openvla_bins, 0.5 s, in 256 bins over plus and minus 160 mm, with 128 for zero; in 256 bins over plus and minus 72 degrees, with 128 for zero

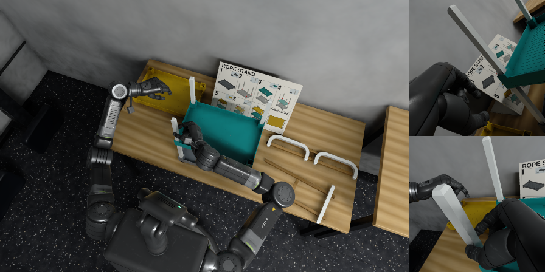R -112 -21 1193, -77 -2 64, 33 -87 37, 4, tips 16 32 124, 16 59 126, 7 45 63, -10 43 56, -22 41 51. L -174 -184 1325, 48 20 85, -82 45 36, 12, tips 15 -28 124, 15 -66 125, 6 -44 74, -10 -40 66, -22 -39 60. Base. Camera 1437, 0 -41 -91

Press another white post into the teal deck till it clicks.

128 129 130 128 128 128 0 128 128 128 128 128 128 128 128 128 128 128 128 128 128 128 128 128 128 128 128 128 31 128 128 128 128 128 128 128 128 128 128 128 128 128 128 128 128 128 128
